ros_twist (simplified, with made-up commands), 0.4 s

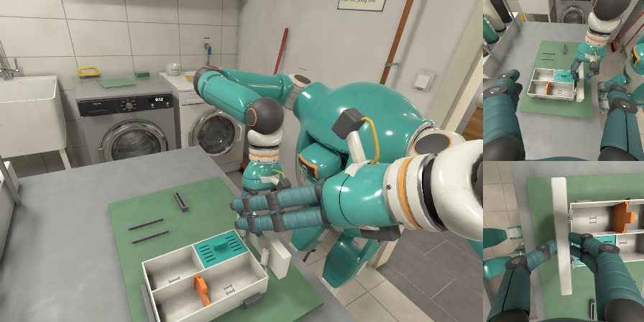R 418 114 135, 7 25 -97, 100 -1 7, 14, tips 0 -17 145, 12 15 147, -12 14 146. L 482 241 324, 8 -80 -59, -100 -6 -4, 126, tips 0 75 145, 12 -74 147, -12 -74 147. Base. Camera 686 441 537, -46 -73 -50, -87 49 7

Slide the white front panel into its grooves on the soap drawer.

right_twist: {linear: {x: 0.004, y: -0.002, z: -0.006}, angular: {x: 0.00, y: 0.01, z: -0.01}}
right_gripper: {position: 0.000}
right_thumb: {thumb_x: 0.000, thumb_y: 0.000, thumb_z: 0.000}
right_index: {index_x: 0.000, index_y: 0.000, index_z: 0.000}
right_middle: {middle_x: 0.000, middle_y: 0.000, middle_z: 0.000}
left_twist: {linear: {x: 0.000, y: 0.000, z: 0.000}, angular: {x: 0.00, y: 0.00, z: 0.00}}
left_gripper: {position: 0.126}
left_thumb: {thumb_x: 0.000, thumb_y: 0.000, thumb_z: 0.000}
left_index: {index_x: 0.000, index_y: 0.000, index_z: 0.000}
left_middle: {middle_x: 0.000, middle_y: 0.000, middle_z: 0.000}
cmd_vel: {linear: {x: 0.000, y: 0.000}, angular: {z: 0.000}}
